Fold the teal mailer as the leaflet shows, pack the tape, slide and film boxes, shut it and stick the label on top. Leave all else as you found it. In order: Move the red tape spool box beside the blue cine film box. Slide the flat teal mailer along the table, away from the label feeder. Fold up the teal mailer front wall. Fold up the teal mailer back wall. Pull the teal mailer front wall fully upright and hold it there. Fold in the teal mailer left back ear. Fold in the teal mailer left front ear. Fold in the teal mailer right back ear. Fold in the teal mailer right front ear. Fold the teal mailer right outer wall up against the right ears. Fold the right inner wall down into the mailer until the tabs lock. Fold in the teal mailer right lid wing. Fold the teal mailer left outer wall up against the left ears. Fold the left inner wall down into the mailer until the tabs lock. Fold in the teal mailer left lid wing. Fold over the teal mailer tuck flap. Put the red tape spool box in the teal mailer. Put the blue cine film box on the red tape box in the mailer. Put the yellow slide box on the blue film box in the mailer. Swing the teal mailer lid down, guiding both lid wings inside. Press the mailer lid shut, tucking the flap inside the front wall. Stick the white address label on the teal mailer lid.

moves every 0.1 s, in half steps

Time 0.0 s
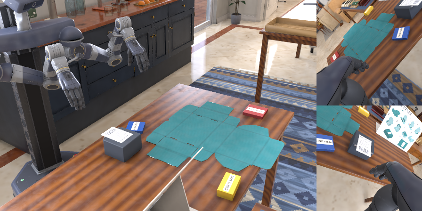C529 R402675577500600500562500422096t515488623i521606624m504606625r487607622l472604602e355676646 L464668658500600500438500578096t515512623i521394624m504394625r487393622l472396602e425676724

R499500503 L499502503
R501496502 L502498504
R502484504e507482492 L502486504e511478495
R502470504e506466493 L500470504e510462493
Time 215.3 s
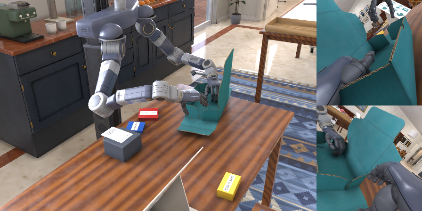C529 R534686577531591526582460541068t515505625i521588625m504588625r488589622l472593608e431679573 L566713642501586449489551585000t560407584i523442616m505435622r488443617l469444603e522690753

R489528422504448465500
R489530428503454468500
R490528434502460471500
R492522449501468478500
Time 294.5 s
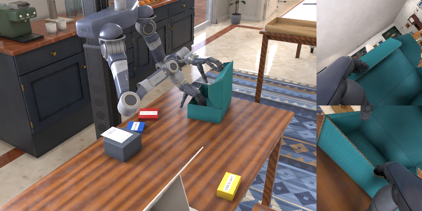C529 R537711625500600493597498477096t515488623i521606624m504606625r488607622l472604602e460681577 L563675641549565442458576550096t515512623i521395624m504393625r488392621l472397602e505702747

L453450523519500518500
L444446526519500518500r500499500
Rm501485504 L444450526518500516500r500498500
L449458523517500512500e581444476
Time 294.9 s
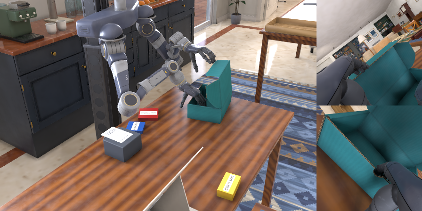C529 R537711625500600493597498477096t515488623i521606624m504606625r488607622l472604602e460681577 L550663647539578452449562560096t515512623i521395625m504396626r488394622l472397602e520694744

L468476512m500498499
L490494502503500503500
hold
Rm502485505 Lm500499500
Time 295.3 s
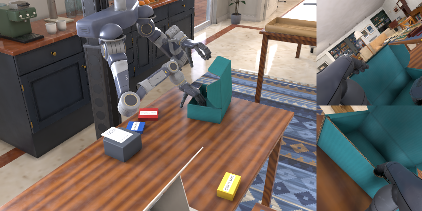C529 R537711625500600493597498477096t515488623i521606624m504606625r488607622l472604602e460681577 L546659649537581455448558562096t515512623i521395625m504394625r488393622l472397602e527689742

hold
hold
L504506500
hold
Rm501486503
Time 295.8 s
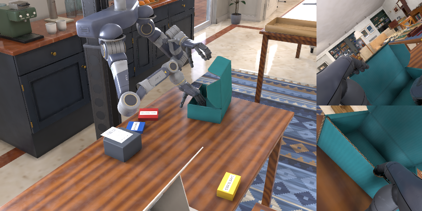C529 R537711625501600493597498477096t515488623i521606624m504606626r488607622l472604602e460681577 L546659649537581455448558562096t515512623i521395625m504394625r488393622l472397602e526690742

L504504498
hold
hold
L503504503501500502500
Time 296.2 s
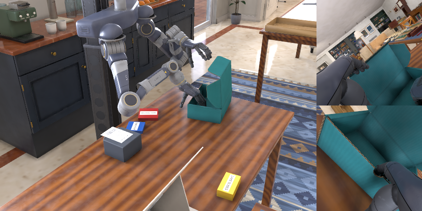C529 R537711625501600493597498477096t515488623i521606624m504606625r488607622l472604602e460681577 L546659649537581455448558562096t515512623i521395625m504394625r488393622l472397602e526690742

L514510527504496505500
R490534502 L528518557509492509500
R492510501 L541524587514490516500
R494482501506502519500 L548526606517490519500e485490564
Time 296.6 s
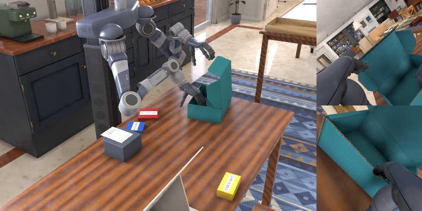C529 R537710625497600493597501477096t515488623i521606624m505604627r488607622l472604602e461681577 L553663664531588463439548563096t515512623i521395625m504394625r488393622l472397602e523691749

R500446500 L552528615520488520500e485486568
R501414497504504509500m500499500 L549526618520486520500e481486559
R489412481m499510497 L547526619518486520500e480488553
R472428462501502502500m499512497 L551530617518488520500e483484549
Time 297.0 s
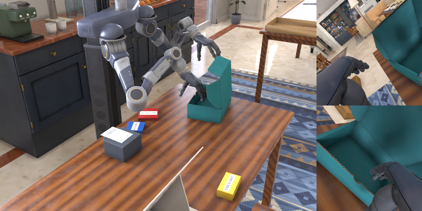C529 R535693622492600496597507475096t515488623i521606624m504600627r488607622l472604602e469674575 L564669690520596478427529562096t515512623i521395625m504394625r488393622l472397602e518689762

R450454439 L552530615520488520500e488482545
R435474424m500504499 L549528609519488518500e491478539
R428484418 L540524594516488515500e497478532
R430486422 L531518574512490512500
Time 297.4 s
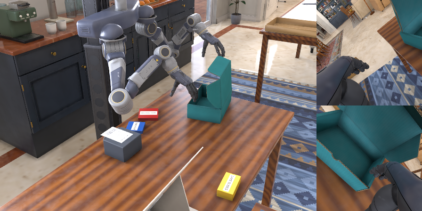C529 R522687606492600496596507474096t515488623i521606624m504606625r488607622l472604602e452673569 L574675713509599491419512558096t515512623i521395625m504394625r488393622l472397602e515685771

R439488433 L516512541
R454490446e435496497
R473496470 L500504500502500499500
hold
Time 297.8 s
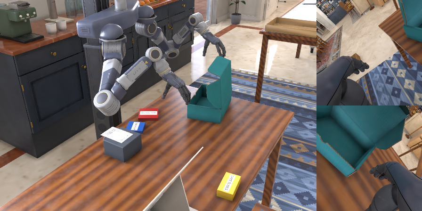C529 R514684596492600496596507475096t515488623i521606624m504606625r488607622l472604602e437674569 L575675716507600494419509557096t515512623i521395625m504394625r488393622l472397602e515685773

R498504501
L498502501
hold
hold
R498502501 L496500502
